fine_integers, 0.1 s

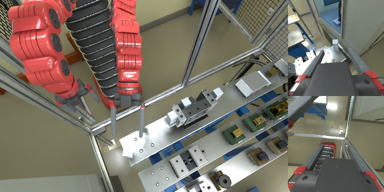R 655 -170 260, 0 0 -100, 0 -100 0, 80. L 814 -74 259, 70 -42 -57, -51 -86 0, 80. Camera 955 -50 804, -39 14 -91, 45 89 -5
65523,-16975,26027,31394,7,-16,8000,81398,-7394,25857,24916,-6875,12966,8000

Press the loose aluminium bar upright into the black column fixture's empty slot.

65526,-16955,26025,31396,7,2,8000,81405,-7408,25916,24922,-6887,12972,8000
